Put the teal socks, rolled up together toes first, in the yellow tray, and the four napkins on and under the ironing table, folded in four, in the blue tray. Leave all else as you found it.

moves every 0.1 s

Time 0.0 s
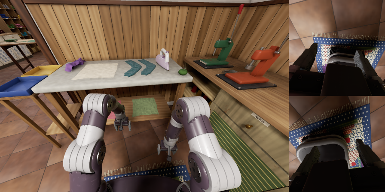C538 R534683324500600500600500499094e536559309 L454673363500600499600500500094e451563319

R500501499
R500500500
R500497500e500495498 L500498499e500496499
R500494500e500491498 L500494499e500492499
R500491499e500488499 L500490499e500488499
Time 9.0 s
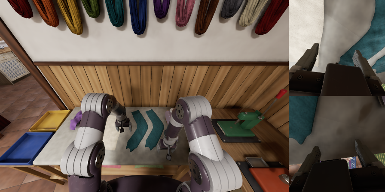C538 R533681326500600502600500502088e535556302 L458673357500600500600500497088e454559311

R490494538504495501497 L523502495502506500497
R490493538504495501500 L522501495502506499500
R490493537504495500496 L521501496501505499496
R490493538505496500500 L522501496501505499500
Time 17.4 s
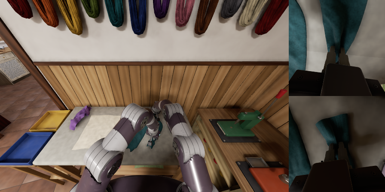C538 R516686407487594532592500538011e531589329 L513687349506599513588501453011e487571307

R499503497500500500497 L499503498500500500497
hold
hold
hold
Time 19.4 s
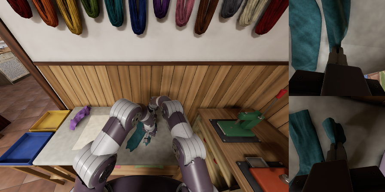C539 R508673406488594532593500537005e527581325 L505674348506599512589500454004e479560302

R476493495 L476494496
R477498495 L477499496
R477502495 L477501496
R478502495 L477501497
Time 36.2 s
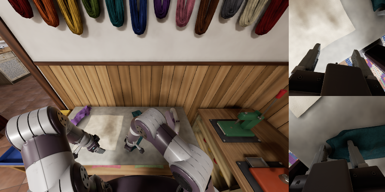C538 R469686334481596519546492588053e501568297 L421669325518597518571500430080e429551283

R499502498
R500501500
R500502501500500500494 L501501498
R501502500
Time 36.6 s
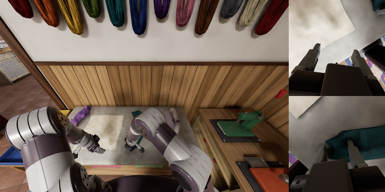C538 R469686335481597518546492588048e502568298 L421669325518597518571500430080e430551283

R501502500502500500494
R501502500502500499494
R502502500
R502503499502501499495
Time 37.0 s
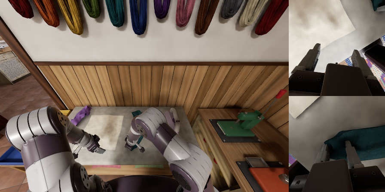C538 R470686336482596519546491588039e502568298 L421669325518597518571500430080e430551283

R502503499
R503503499503500499494
R504503500503500498500
R503503500503500498494
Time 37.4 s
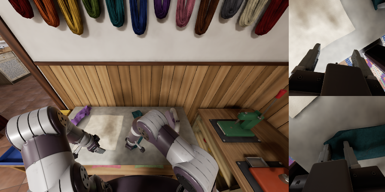C538 R470686337483596522546488588029e503569297 L421669325518597518571500430080e430551283

R503503501503500498500
R503503501503500499494
R503503501504500499500
R503502501504500498494
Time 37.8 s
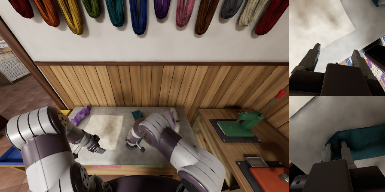C538 R471686338484596524546485588024e505571294 L421669325518597518571500430080e430551283

R503502502504500498500
R503502501503500499494
R502502500
R502501499501500500496
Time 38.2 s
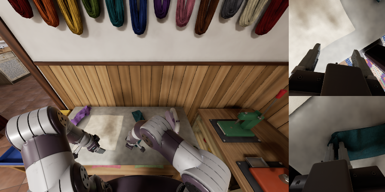C538 R472686339486595528546481587009e506572292 L421669325518597518571500430080e429551283

R502502499
R502502498500500500497
hold
R501503497
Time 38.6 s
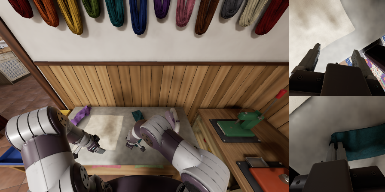C538 R472686340486595527546481587006e506572293 L421669324518597518571500430080e430551283

hold
R501503496500500500497
R501504496500500500504
hold
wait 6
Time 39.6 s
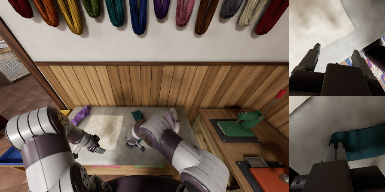C538 R472686340487595527546481587006e506573293 L421669325518597518571500430080e429551283

R500500495497500503500
R502497498495500505500e499494524
R504497503494501506500
R503495500492500508500
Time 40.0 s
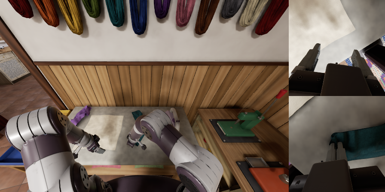C538 R473685341481596521547490588006e506569298 L421669324518597518571500430080e430551283

R499492499490499509500
R498489500488499511500
R501491502487500511500
R502493503487500511500
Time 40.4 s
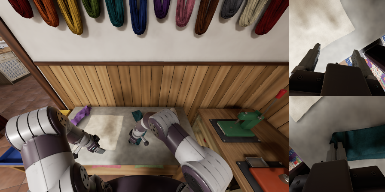C538 R473681342467594505547511588006e514571300 L421669324518597519571500430080e429551283

R502494503488500510500
R503494504488501510500
R504495504488501510500
R504496503491501508500
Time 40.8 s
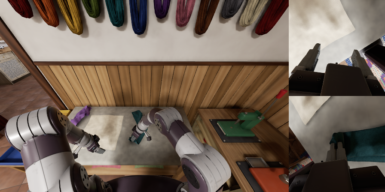C538 R474679344454588489544534583006e519574306 L421669324518597518571500430080e429551283

Re506522509
Re503519504
Re502516503 Le497504513
hold
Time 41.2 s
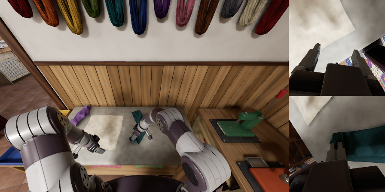C538 R474678344451586486543538582005e521576306 L421668324518597518571500430080e429551283

hold
hold
R502500500497499501500
R503499503495499502500
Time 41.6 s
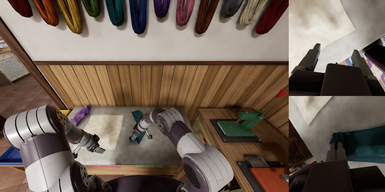C538 R474677345451586484543539581005e521577306 L421668324518597518571500430080e429550283

R504499504495500502500
R504498504495500502500
R504500504495500502500
R504502505495500503500e503517523
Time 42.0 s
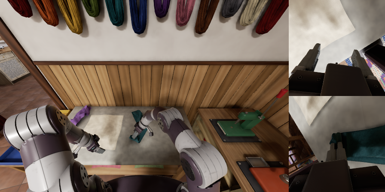C538 R475676347449583478541546579005e523580310 L421668324518597518571500430080e429550283

R505503506495500503500e501512529 Le496503513
R504503506496500503500
R504506504
R504506502
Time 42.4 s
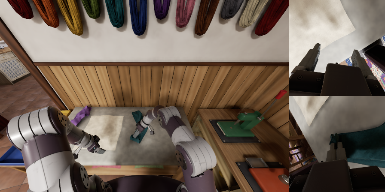C539 R477680350446579472539553575005e523584316 L421670324518597518571500430080e429552283

R503506502500500500500
R503506502
R502505501
hold
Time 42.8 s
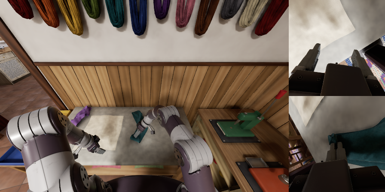C538 R478682352446579472539553575005e523585319 L421670324518597518571500430080e429552283

hold
hold
R501500498
R501500498500501500510e499506513 Le497504511
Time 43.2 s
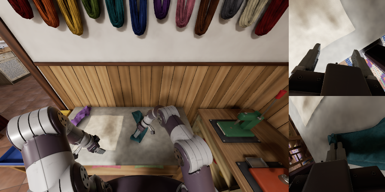C538 R478682352446579472539553575005e523585319 L421670324518597518571500430080e429552283

R502500499502501500509
R502499499504500499511
R502498500505500498500
R502497501506500497508
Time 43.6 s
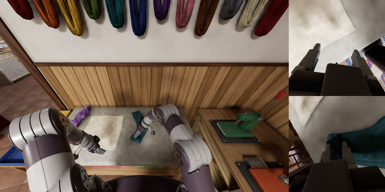C538 R479683352447581476541549577026e523583319 L421671324518597518571500430080e429553283

R503497502507500497500
R503496504507500497503
R504495505506501497500
R505494505506501498503
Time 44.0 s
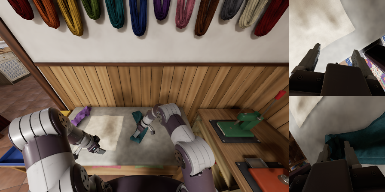C538 R480681355451586485543539581037e522579317 L421671324518597518571500430080e429553283

R505494505507500498500
R504493504507500498505
R503490503509500497500
R502487501511501497505
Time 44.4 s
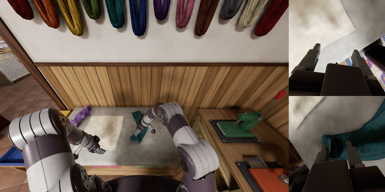C538 R481678357454589495545528585045e523574313 L421671324518597518571500430080e429553283

R502485500511501497500
R502486500510500497500
R501492499507500498500
hold
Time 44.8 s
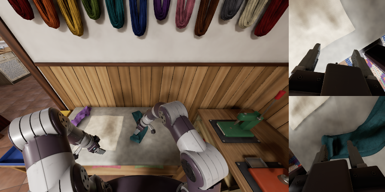C538 R482672358458590508547514587050e523568307 L421671324518597518571500430080e429553283

R501500498
hold
R501500498
hold
R500501497
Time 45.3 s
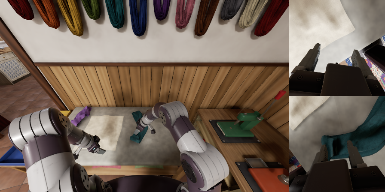C538 R482672358458590508547514587050e523567307 L421671324518597518571500430080e429553283

hold
R500500497
hold
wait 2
R497501490503500497500 Le499507508
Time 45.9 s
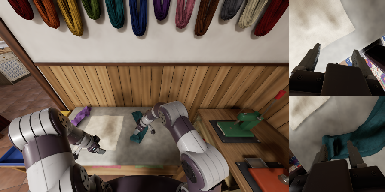C538 R481672358458590508547514587050e522567307 L421671324518597518571500430080e429553283

R492502482506499495500
R489502479508499494500
R490501480508500493500
R492505481508500493500
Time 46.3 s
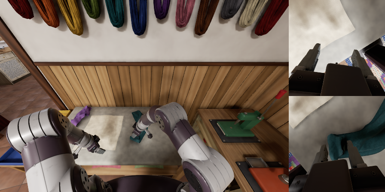C538 R477672351466593517547501588050e518563300 L421670324518597518571500430080e430552282

R493506484508500493500
R495506486508500494500
R495504489507500495500
R496505490506500495500
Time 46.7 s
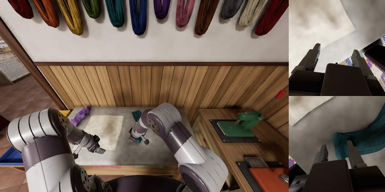C538 R474673346475593528546486587050e511560297 L421670324518597518571500430080e430552282

R498510492504500497500
R500514496503500498500
R502512499
R502509501
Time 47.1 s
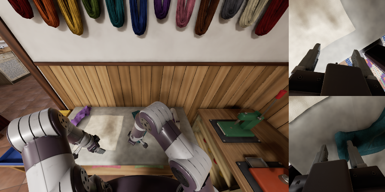C538 R474678344478592532546481587050e505562299 L421670324518597518571500430080e430552282

R502508501
R502508501
R502507501
R501506501
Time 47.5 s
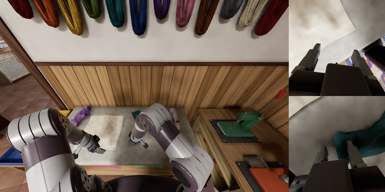C538 R474681345478592532546481587050e505565300 L421670324518597518571500430080e430552282

R501506501
R502506500e500511512 Le497504511
R501503500e501508510
R500501499e501507508
